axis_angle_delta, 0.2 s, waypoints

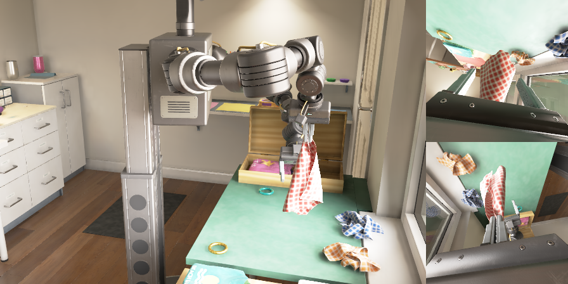R 438 -261 371, 9 41 -91, -98 20 -1, 2. L 441 -113 177, -3 -82 -57, 100 -4 0, 90. Base. Camera 209 -1473 742, -4 95 -31, 100 4 1

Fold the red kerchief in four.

right position: 0.0 0.0 0.0; gripper: 0.3
base: 0.0 0.0 0.0
